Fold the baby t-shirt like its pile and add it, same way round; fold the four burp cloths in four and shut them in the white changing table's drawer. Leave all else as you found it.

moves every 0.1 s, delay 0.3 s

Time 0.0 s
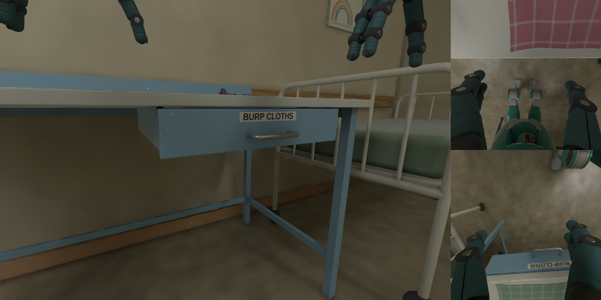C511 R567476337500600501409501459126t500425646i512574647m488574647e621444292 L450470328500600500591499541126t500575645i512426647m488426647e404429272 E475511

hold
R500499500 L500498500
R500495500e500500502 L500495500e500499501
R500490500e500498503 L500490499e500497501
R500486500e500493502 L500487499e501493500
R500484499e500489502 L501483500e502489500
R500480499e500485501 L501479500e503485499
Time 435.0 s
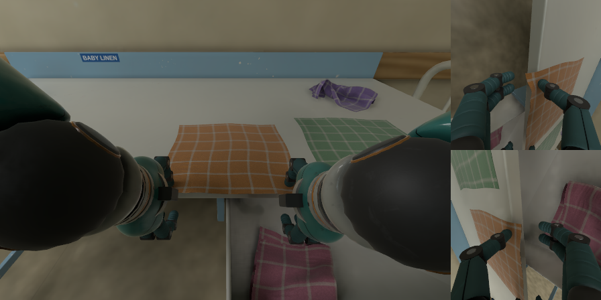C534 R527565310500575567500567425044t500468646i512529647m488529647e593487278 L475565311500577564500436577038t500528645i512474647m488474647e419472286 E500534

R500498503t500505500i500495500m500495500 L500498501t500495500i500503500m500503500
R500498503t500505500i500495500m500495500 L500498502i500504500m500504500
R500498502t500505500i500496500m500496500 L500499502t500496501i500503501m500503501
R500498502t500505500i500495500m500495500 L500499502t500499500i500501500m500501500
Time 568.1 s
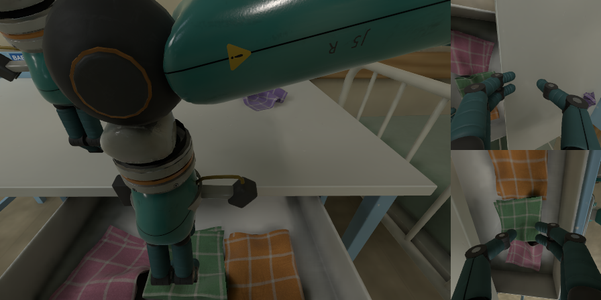C534 R486561289499599512500512401030t500476645i512523647m488523646e559487286 L456538323500592539500461592035t500527646i512475647m488475646e395449273 E500534

hold
hold
B501500500
B510499500
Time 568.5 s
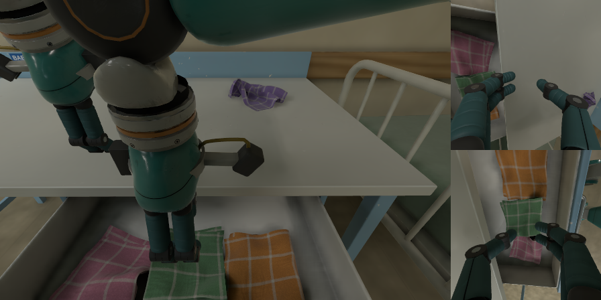C534 R486554290500599510500510401030t500476645i512523647m488523646e560483287 L456538323500592539500461592035t500527646i512475647m488475646e395449273 E500534

B524498501
R500502503499500500500 B535498501
B537498501
R500501502 B528498501
B512499501
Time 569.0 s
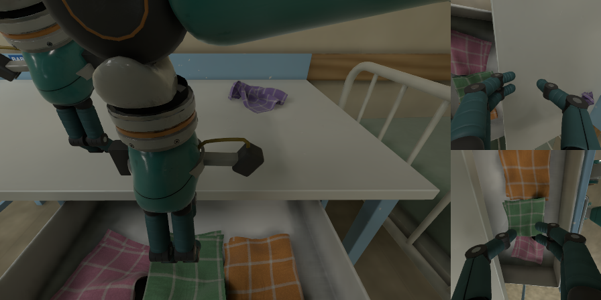C534 R486554290500599511500511401030t500476645i512523647m488523646e560483288 L456538323500592540500460592035t500527646i512475647m488475646e395450275 E500534

hold
hold
hold
hold
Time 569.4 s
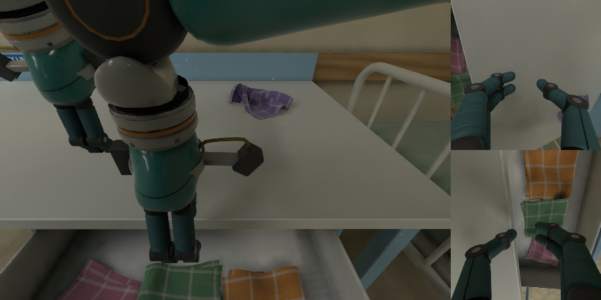C534 R486555290500600509500509400030t500476645i512523647m488523646e560483285 L456538323500592538500462592035t500527646i512475647m488475646e395449272 E500534

hold
hold
R501499500500499500500t500499500i500501500m500501500
R506497506502495499500t500490500i500510500m500509500
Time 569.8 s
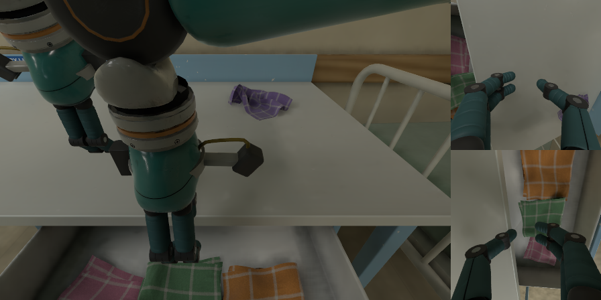C534 R486555290500600510500510400030t500476645i512523647m488523646e560483287 L456538323500592539500461592035t500527646i512475647m488475646e395449273 E500534

R511494512504490498500t500482500i500518500m500517500
R514491514504487497500t500476500i500524500m500524500
R516490515504487497500t500474500i500526500m500527500
R517489515504488497500t500473500i500527500m500528500
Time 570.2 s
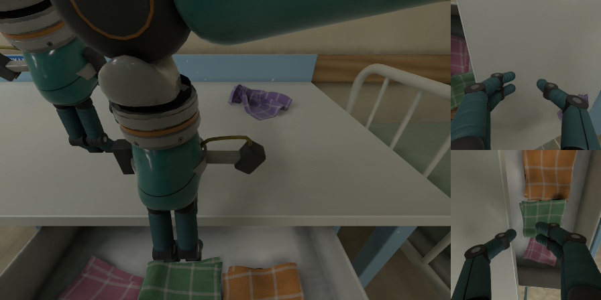C534 R487554291500599511504511401035t500474645i512525647m488525646e561482287 L456538323500592539500461592035t500527646i512475647m488475646e395449273 E500534

R517489515504488497500t500476500i500527499m500523500
R517489517504487497500t500485500i500518499m500515500
R517489517505487497500t500494500m500510499
R517490517505487497500t500495499
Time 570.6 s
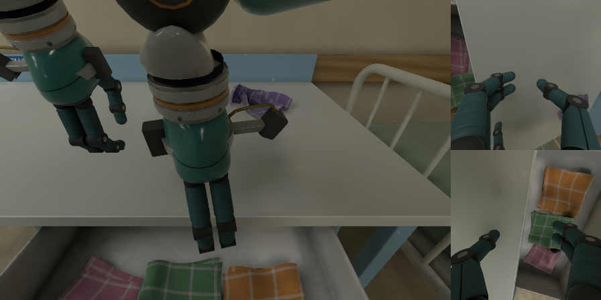C534 R494550298501598518523517404096t500443646i512556647m488556647e567477288 L456538323500592539500461592035t500527646i512475647m488475646e395449273 E500534

R517491518504487497500t500497499
R517492519504488497500
R517494519504488497500
R517496519504487497500
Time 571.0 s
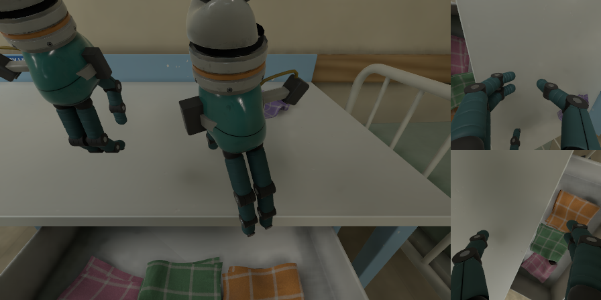C534 R502545305502597525542522412126t500427646i512574646m488574646e574471287 L456538323500592539500461592035t500527646i512475647m488475646e395450273 E500534

R516497520504488496500
R515498522505489495500
R515500523506491493500
R516501524506492492500
